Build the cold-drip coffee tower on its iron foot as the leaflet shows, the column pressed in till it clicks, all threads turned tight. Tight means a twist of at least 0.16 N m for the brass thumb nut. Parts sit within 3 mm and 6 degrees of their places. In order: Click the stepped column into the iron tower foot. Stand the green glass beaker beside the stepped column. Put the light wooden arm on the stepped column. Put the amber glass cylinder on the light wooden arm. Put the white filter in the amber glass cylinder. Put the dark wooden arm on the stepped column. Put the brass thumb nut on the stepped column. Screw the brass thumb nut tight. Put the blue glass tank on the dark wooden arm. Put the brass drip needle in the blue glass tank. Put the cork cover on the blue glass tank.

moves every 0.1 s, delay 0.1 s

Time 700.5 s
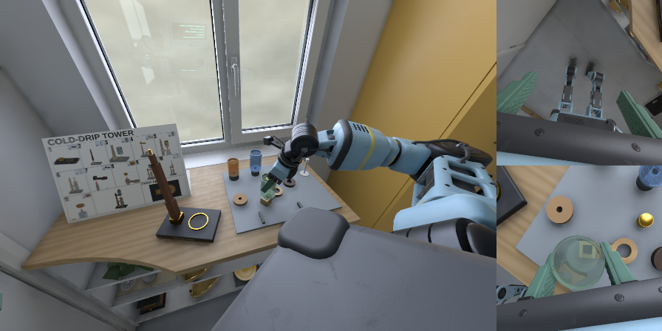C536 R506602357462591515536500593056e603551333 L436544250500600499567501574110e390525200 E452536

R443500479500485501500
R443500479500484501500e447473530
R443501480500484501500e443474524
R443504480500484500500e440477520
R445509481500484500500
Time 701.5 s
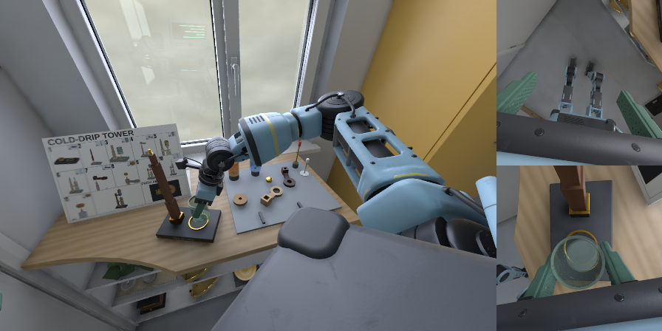C536 R456609338459591494487501599056e551536351 L436544250500600499567501575110e390525200 E452536

hold
hold
hold
R501503500
R501506500
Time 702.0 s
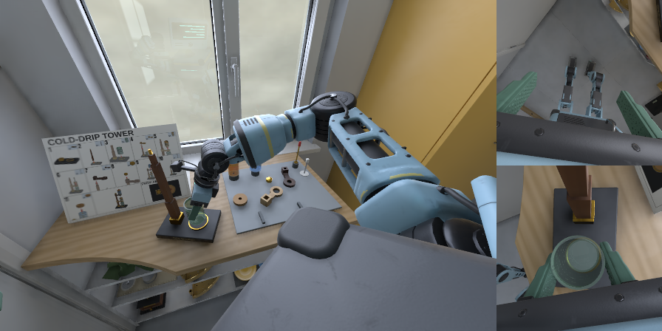C536 R455610337459591493486501599056e550537351 L436544250500600499567501574110e390525200 E452536

R501508500e498500500
R501507500
R500507500
R500506500
R500503500
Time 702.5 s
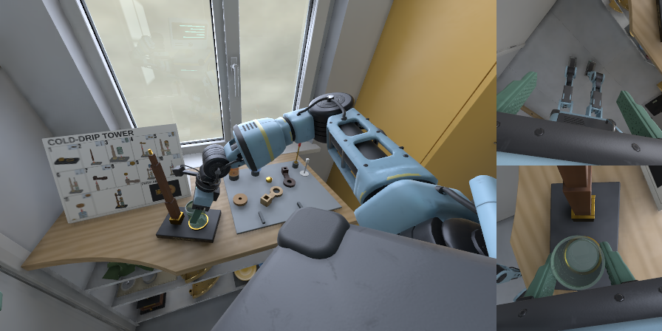C536 R455614337459591493486501599056e549537351 L436544250500600499567501575110e389525200 E452536

hold
hold
R500500500500500500518
hold
hold
hold
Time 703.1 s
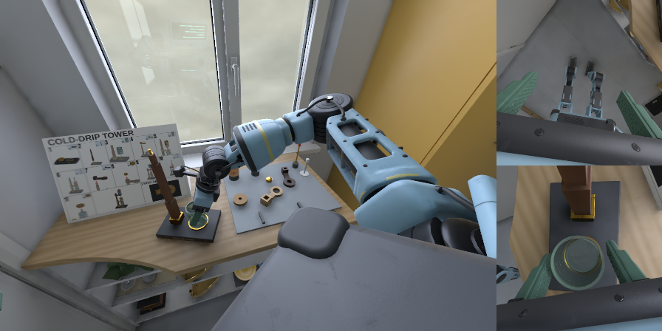C536 R455614337459591493486501599074e549538351 L436544250500600499567501575110e389525200 E452536

R503496500
R507487501
R513477503500499501500
R520472506500498501500
R530479512499495503496
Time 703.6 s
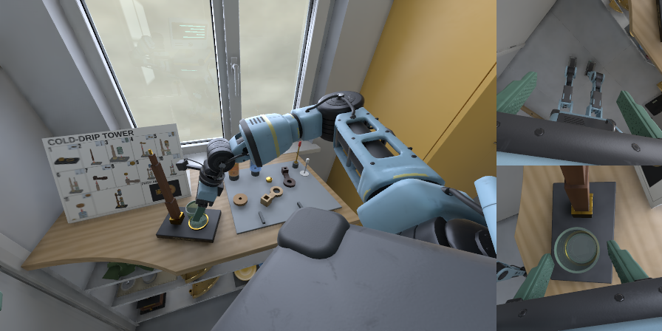C536 R462604339457590493483500599073e558536351 L436544250500600499567501575110e390525200 E452536

R540494519498490506500
R547506525498487508497
R548510526498486509500
R548510526497486509497
R548510525496485509500
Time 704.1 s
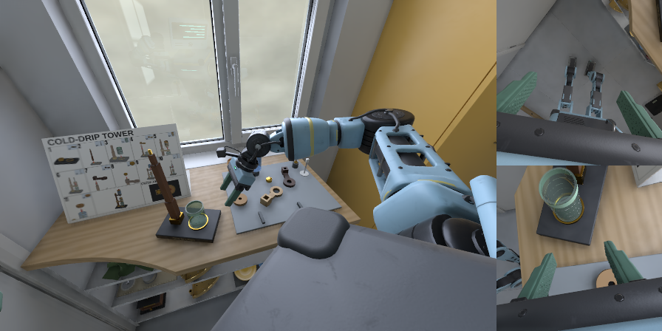C536 R485607351448583479463501593064e586546344 L436544250500600499567501574110e389525200 E452536

R547510525496485508497
R548510525496486508500
R549509525496486508500
R549509525495485508500
R543511521495485507500
